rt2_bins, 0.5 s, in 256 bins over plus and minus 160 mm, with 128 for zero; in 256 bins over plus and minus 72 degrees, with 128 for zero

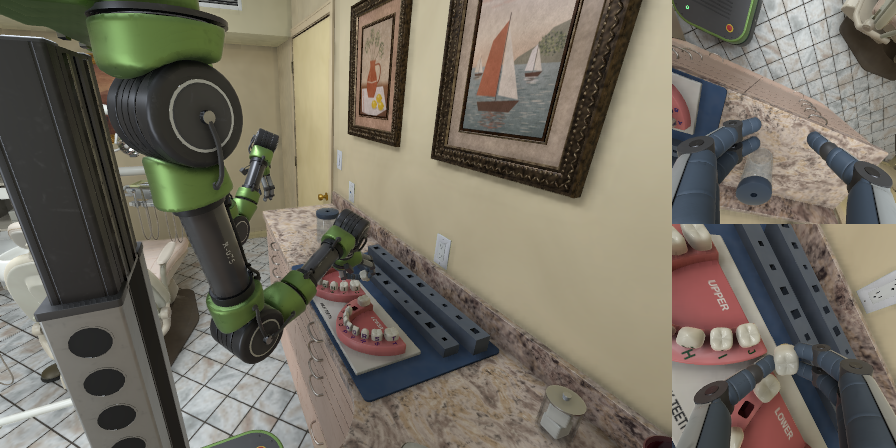R 508 67 128, 62 26 -74, 77 -36 52, 18, tips 0 -16 144, 12 19 146, -12 18 146. L 303 554 268, 5 9 -99, -31 95 7, 50, tips 0 34 146, 12 -33 146, -12 -33 146. Base. Camera 108 -679 634, 35 86 -37, 93 -38 1

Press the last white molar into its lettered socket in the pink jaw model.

0 105 107 128 120 175 75 249 128 128 128 128 128 128 128 128 128 128 128 128 128 128 128 155 128 128 128 128 128 128 128 128 128 128 128 128
